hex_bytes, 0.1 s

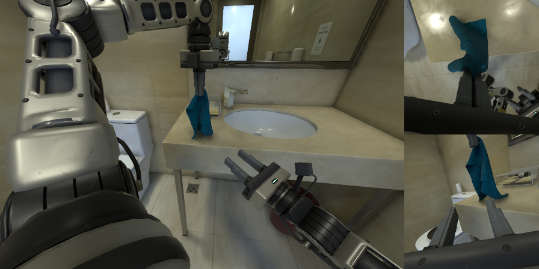R 94 251 297, -61 -15 78, 79 0 61, 45. L -9 111 478, 0 100 0, 89 0 -46, 3. Camera 1104, 0 51 86, 100 0 0

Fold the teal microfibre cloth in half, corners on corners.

8008008008008008009757A885372A8038067DCFE1
